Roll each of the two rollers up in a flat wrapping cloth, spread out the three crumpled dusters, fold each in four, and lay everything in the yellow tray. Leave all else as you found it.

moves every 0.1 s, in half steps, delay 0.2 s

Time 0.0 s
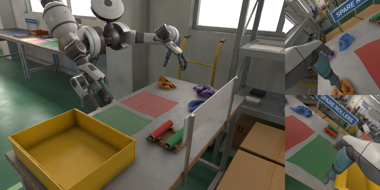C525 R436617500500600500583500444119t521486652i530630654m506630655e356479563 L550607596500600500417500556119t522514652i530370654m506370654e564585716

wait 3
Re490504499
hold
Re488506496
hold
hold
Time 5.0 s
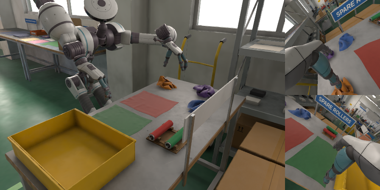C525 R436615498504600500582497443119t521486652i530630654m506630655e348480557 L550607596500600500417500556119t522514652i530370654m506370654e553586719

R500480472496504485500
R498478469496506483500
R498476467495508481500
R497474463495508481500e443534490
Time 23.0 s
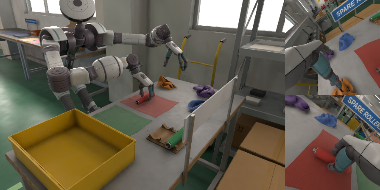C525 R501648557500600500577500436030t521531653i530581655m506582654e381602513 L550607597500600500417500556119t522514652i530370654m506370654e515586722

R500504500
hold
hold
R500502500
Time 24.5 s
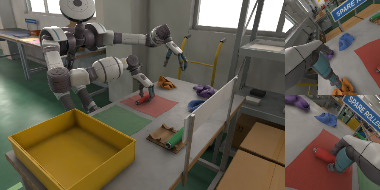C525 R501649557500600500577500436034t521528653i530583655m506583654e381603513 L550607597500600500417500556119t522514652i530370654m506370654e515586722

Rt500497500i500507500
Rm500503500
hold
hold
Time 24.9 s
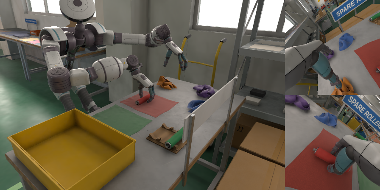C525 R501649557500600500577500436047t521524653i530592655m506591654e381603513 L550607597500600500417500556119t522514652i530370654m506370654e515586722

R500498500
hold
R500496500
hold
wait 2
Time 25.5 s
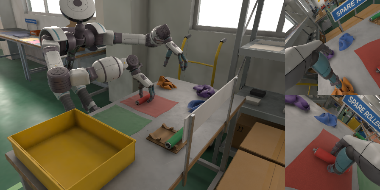C525 R501649557500600500577500436047t521524653i530592655m506591654e381602513 L550607597500600500417500556119t522514652i530370654m506370654e515586722

R500488500
R500474500
R500458500
R497452504e503472494
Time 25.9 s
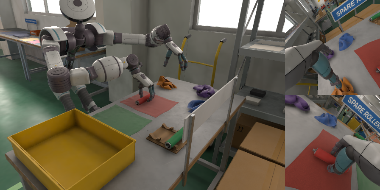C525 R501648557500600500577500436047t521524653i530592655m506591654e381602513 L550607597500600500417500556119t522514652i530370654m506370654e515586722

R484454514e501472494
R473464522e493482493
R475482519
hold
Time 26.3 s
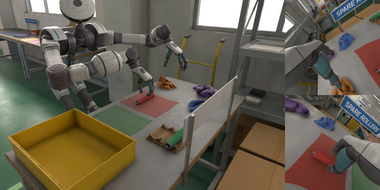C525 R499638559500600500577500436047t521524653i530592655m506591654e382597512 L550607597500600500417500556119t522514652i530370654m506370654e515586722

hold
hold
hold
hold
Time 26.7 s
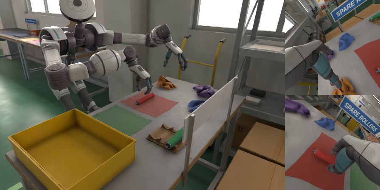C525 R497637560500600500577500436047t521524653i530592655m506591654e381597512 L550607597500600500417500556119t522514652i530370654m506370654e515586722

R491500507t500504500i500496500m500497500
R484502516500500498500t500506500i500494500m500495500
R472504524498500498500i500494500
R466504530498500498500t500504500i500496500m500496500
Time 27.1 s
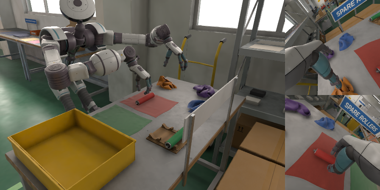C525 R496637561500600500577500436045t521525653i530591655m506590654e381597512 L550607597500600500417500556119t522514652i530370654m506370654e515586722

R461506535498500498500t500501500m500499500e490504497
R459510537498500498500t501508498i500493498m500497499e490504497
R463522531t500501500i500499500m500499500
R475536523498500500500t500503500i500497500m500499500
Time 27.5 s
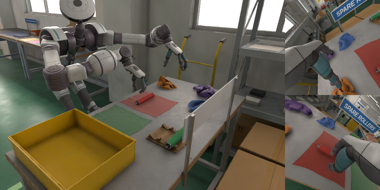C525 R488638567502600499577497436033t521531653i530584655m506585654e378598511 L550607597500600500417500556119t522514652i530370654m506370654e515586722

R486544510t501508499i500495499m500497500
R497542504t500499500i500501500m500500501
R500532500t500496501i500504501
R500522500i500505501m500501500
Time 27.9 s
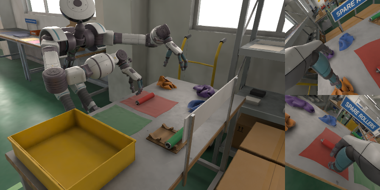C525 R484645571503600497577496436022t522538652i530578654m506582654e376602511 L550607597500600500417500556119t522514652i530370654m506370654e515586722

R500510500
Re498496498
hold
hold
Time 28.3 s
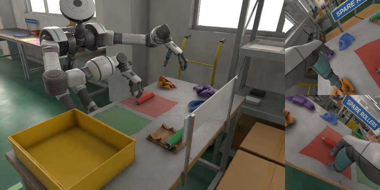C525 R484649571503600497577496436030t522533653i530583655m506583654e376605512 L550607597500600500417500556119t522514652i530370654m506370654e515586722

R500504500
R500506500
R500508500
R500508500
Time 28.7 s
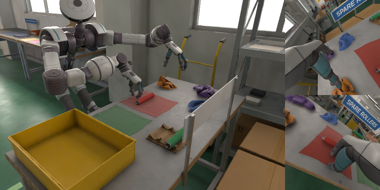C525 R484649571503600497577496436030t522532653i530583655m506583654e376604511 L550607597500600500417500556119t522514652i530370654m506370654e515586722

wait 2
Rt500499500
hold
Rt500502500i500498500m500499500
R502506498t500505500i500495500m500495500
Ri500495500
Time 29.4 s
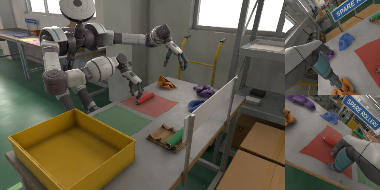C525 R484650571503600498577496436030t521533653i530583655m506583654e375605512 L550607597500600500417500556119t522514652i530370654m506370654e515586722

R503506496t500505500i500494500m500495500
R505506495t500505500i500494500m500495500
R505506495t500505500i500494500m500495500
R505504495t500506500i500494500m500495500
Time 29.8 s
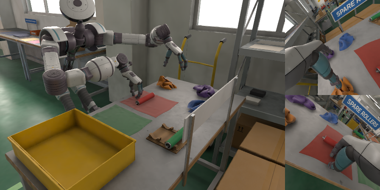C525 R484650571503600498577497436021t521536653i530577655m506578654e376605512 L550607597500600500417500556119t522514652i530370654m506370654e515586722

R505504495t500506500i500494500m500495500
R505504495t500506500i500494500m500495500
R505504495t500507500i500494500m500495500
R505504495t500507499i500493499m500495500
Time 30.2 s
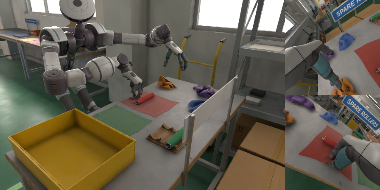C525 R485650570503600498577497436009t521541654i530569655m506571654e376605512 L550607597500600500417500556119t522514652i530370654m506370654e515586722

R505504497t500507499i500494499m500495500
R505504497t500506499m500495500
Rt500506500m500495500
Rt500506500
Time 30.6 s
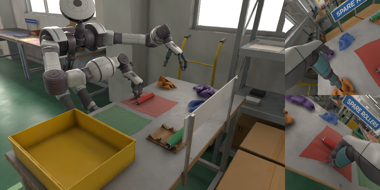C525 R486650570503600498577496436000t521547654i530563655m506565654e376605512 L550607597500600500417500556119t522514652i530370654m506370654e515586722

Rt501507499
Rt501509497i500493498m500497499
Rt503520493i499486495m501494497
Rt504530487i498479491m501490495
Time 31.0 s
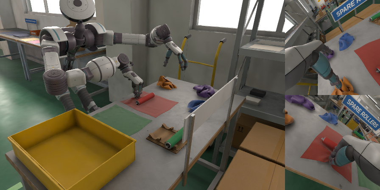C525 R486650569503600498577496436000t521549654i530563655m506562655e376605512 L550607597500600500417500556119t522514652i530370654m506370654e515586722

Rt505532486i498480490m501490494
Ri498481491
Rm501493496
Rt505529487
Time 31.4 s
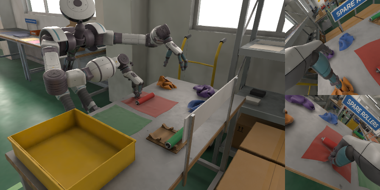C525 R486650569503600498577496436000t520552653i531561655m506558653e376605512 L550607597500600500417500556119t522514652i530370654m506370654e515586722

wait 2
R502496498502500502500
R502488498
R507478495503500505500
R509470491507500507500e508476497
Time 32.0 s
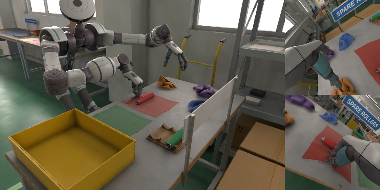C525 R486650569502600498577497436000t520553653i530562655m506558653e376605512 L550607597500600500417500556119t522514652i530370654m506370654e515586722

R516466486509500509500
R521466483511500512500
R521472483511500512500
R518476484509500509500
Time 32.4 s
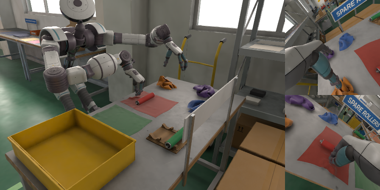C525 R488644568498600502577503436000t520553653i530562655m506558653e378601511 L550607597500600500417500556119t522514652i530370654m506370654e515586722

R514482488505500507500t501499500i500502500m500506501
R509488491503500505500
R505492497
Rt502509497i500493497m500500499
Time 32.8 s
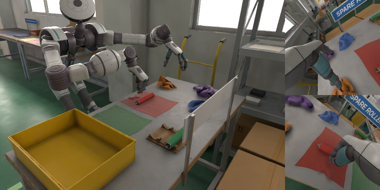C525 R492639565490599508576512436000t520552653i530564655m506559653e381598512 L550607597500600500417500556119t522514652i530370654m506370654e515586722

Rm500498499
Rt501505499i500497499m500499500
Rt501502499i500499499
Rt501501499m499500500
Ri500499500m499500500
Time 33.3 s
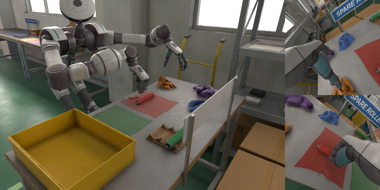C525 R492638564490599509576514436000t520552653i530565655m506564654e382597512 L550607597500600500417500556119t522514652i530370654m506370654e515586722

Rt501502499i500498500m500499500
Rt501500500i500501500m500503500
R498502502t501489501i500511501m500513501
R495504503498500498500t501479501i501519501m500518502
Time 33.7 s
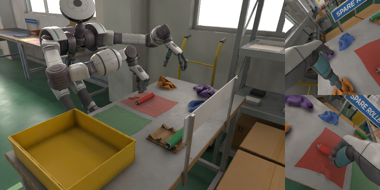C525 R492638564490599509576513436000t520551652i531565655m505563654e382597512 L550607597500600500417500556119t522514652i530370654m506370654e515586722

R493506505497500495500t500478500i500520500m500519500
R491508505497500495500t500486500i499513499m500513499
R491508507496500497500
R491508507496500497500t501499500i499501499
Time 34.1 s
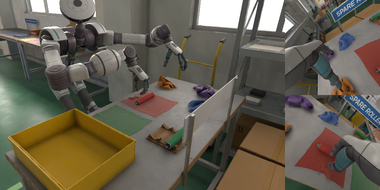C525 R491639565492599507576511436033t521531653i531585655m505584655e381598512 L550607597500600500417500556119t522514652i530370654m506370654e515586722

R493508509497500495500
R493508507497500495500
R491508507497500495500e494498497
R491508507497500495500
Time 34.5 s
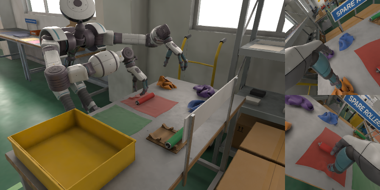C525 R490641566495600505576507436039t521528653i530587654m505588654e379599512 L550607597500600500417500556119t522514652i530370654m506370654e515586722

R491506507497500495500
R491508507496500497500
R493508505496500497500
R495506505498500498500
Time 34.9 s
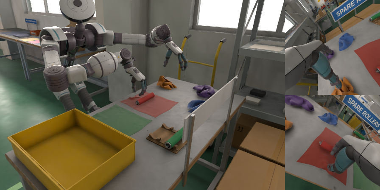C525 R488642568498600502577503436039t521528653i530587654m505588654e378600511 L550607597500600500417500556119t522514652i530370654m506370654e515586722

R498502502498500498500
R498500500
hold
hold
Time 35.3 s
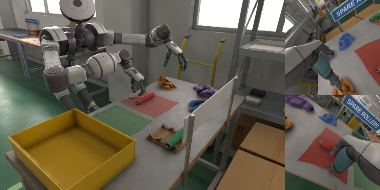C525 R487643568500600500577501436039t521528653i530587654m505588654e377601511 L550607597500600500417500556119t522514652i530370654m506370654e515586722

R500502500
R500506500
R500512500
R500520500
R500524500
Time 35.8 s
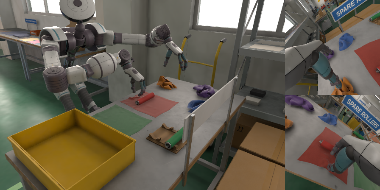C525 R487644568500600500577501436039t521528653i530587654m505588654e377601511 L550607597500600500417500556119t522514652i530370654m506370654e515586722

R500526500
R500522500
R500518500
R500512500
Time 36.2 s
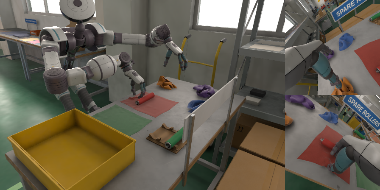C525 R487648568499600500577501436039t521528653i530587654m505588654e377604512 L550607597500600500417500556119t522514652i530370654m506370654e515586722

hold
Ri500501501
Rm501500500
Rm501500501
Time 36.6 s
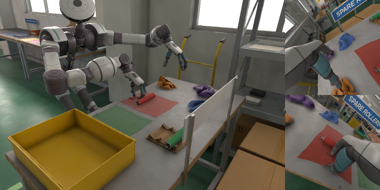C525 R487650568500600500577500436039t521528653i530587654m505588654e376605512 L550607597500600500417500556119t522514652i530370654m506370654e515586722

Rt500501500i500499500m500499500
Rt500505500i500496500m500495500
R502506500i500495500
Rt500504500m500495500
R500506500t500504500i500495500m500495500
Rm500495500
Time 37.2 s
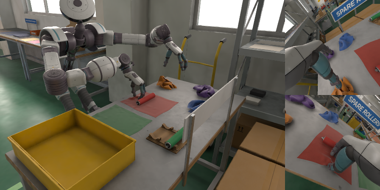C525 R487650568500600500577500436032t522532653i530584654m506584654e376605512 L550607597500600500417500556119t522514652i530370654m506370654e515586722

Rt500503500i500495500m500495500
Rt500504500i500495500m500495500
Ri500495500m500495500
Rt500504500i500494500m500495500
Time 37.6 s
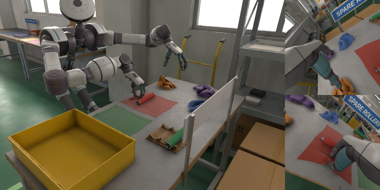C525 R487650568500600500577500436024t522535653i529580655m506579654e376605512 L550607597500600500417500556119t522514652i530370654m506370654e515586722

Rt500504500i500494500m500495500
Rt499504500i500494500m500495500
Rt499504500i500494500m500495500
Rt500504500i500493500m500495500
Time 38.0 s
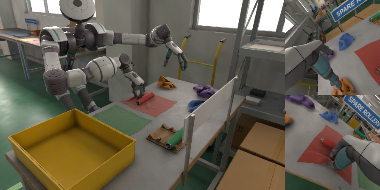C525 R487650568500600500577500436012t522540653i529574655m506572655e376605512 L550607597500600500417500556119t522514652i530370654m506370654e515586722

Rt500505500i500493499m500495500
Rt500505500i500492499m500495500
Rt500505500i500493499m500495500
Rt500506500i500498500
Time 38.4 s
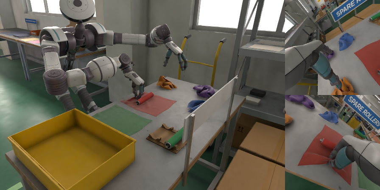C525 R487650568500600500577500436001t521545653i529567655m506565655e376605512 L550607597500600500417500556119t522514652i530370654m506370654e515586722

Rt500503499i500496499m500499500
Rt501514496i500488496m500495498
Rt503525490i499480492m501491495
Rt504533486i498476489m501489494
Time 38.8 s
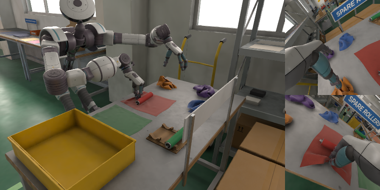C525 R487650568500600500577500436000t521547654i530566656m506562655e376605512 L550607597500600500417500556119t522514652i530370654m506370654e515586722

Rm501491495
R502508498
Ri497477490
R502508498
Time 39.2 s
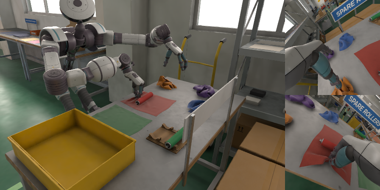C525 R487650568500600500577501436000t522548654i531564655m506558653e376605512 L550607597500600500417500556119t522514652i530370654m506370654e515586722

R505508497e500492498
R505506497e502494500
R505506497
R505506497
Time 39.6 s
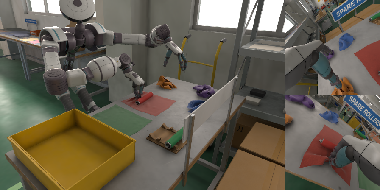C525 R488650568500600501577501436000t522547654i531564655m506557653e377604512 L550607597500600500417500556119t522514652i530370654m506370654e515586722

hold
R503506496
R505506495
R505506495
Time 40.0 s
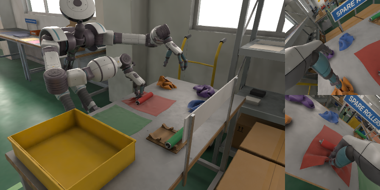C525 R489650567500600501577501436000t522547654i531564655m506557653e377604512 L550607597500600500417500556119t522514652i530370654m506370654e515586722

R505506497
R503506496
R503506496
R503506496
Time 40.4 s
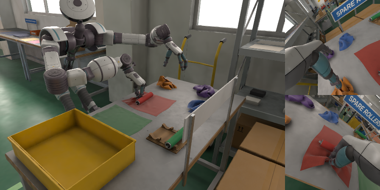C525 R489650567500600501577501436000t522547654i531564655m506557653e377604512 L550607597500600500417500556119t522514652i530370654m506370654e515586722

hold
hold
hold
hold
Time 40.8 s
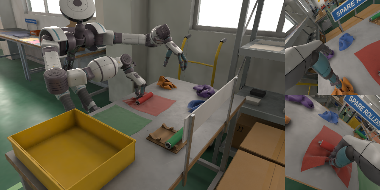C525 R490650566500600501577501436000t522547654i531564655m506557653e377604512 L550607597500600500417500556119t522514652i530370654m506370654e515586722

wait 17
R500502500
R500496500
R500488500502500502500
R500480500
R502474498504500503500
